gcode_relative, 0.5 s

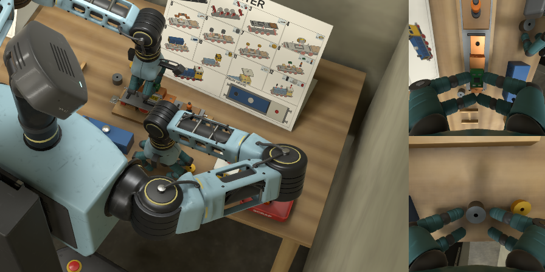R 313 -93 -2, 1 0 -100, 17 -99 1, 36, tips 19 -26 110, 19 26 111, -19 25 110, -19 -26 110. L 436 30 107, 0 0 -100, -99 -16 0, 12, tips 19 14 109, 19 -14 109, -19 -7 106, -19 7 105. Base. Camera -388 -540 1459, 48 24 -84, 52 -85 6

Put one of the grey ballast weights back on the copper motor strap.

T2 G91 G1 X-0.1 Y2.4 Z-3.8 A0.1 B0.1 C1.1 S0.0
